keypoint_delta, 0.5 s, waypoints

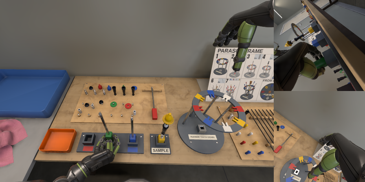R 252 207 323, 0 100 0, 0 0 100, 96, tips 15 -12 123, 21 106 124, 4 106 125, -13 107 122, -28 104 102. L -120 562 221, 7 18 98, -100 0 7, 25, tips 13 -28 124, 23 -67 125, 6 -68 125, -10 -43 56, -22 -42 51. Base. Head 0 49. Camera 619, 0 75 66, 100 0 0

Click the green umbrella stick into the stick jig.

R500500500 L502464503495500501504500500t501501500i501499500m500499500r500502503l501502503 B500500500
